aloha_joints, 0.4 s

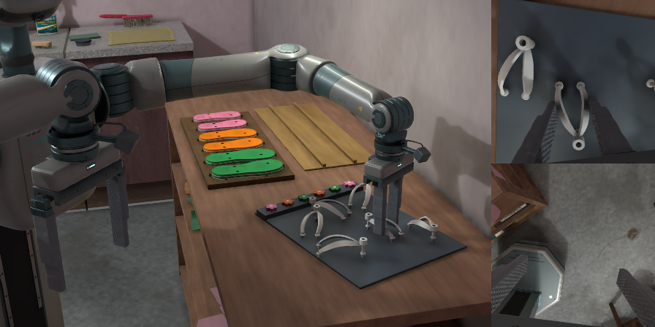R joints 120 56 -96 120 -66 98 -115, 474 -291 250, 0 0 -100, 0 -100 0, 128. L joints 94 47 -101 76 -85 83 -165, 699 397 34, 0 0 -100, -24 -97 0, 44. Torso joints 621. Base. Camera 1112 -925 753, -47 80 -38, 87 49 -3
[1.646, 0.818, -1.764, 1.333, -1.490, 1.445, -2.874, 0.34, 2.101, 0.983, -1.671, 2.093, -1.146, 1.718, -2.015, 1.00, 0.621, 0.000, 0.000, 0.000]

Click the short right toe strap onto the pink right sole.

[1.726, 0.851, -1.740, 1.372, -1.463, 1.538, -2.834, 0.27, 2.102, 0.983, -1.671, 2.094, -1.146, 1.718, -2.014, 1.00, 0.621, 0.000, 0.000, 0.000]
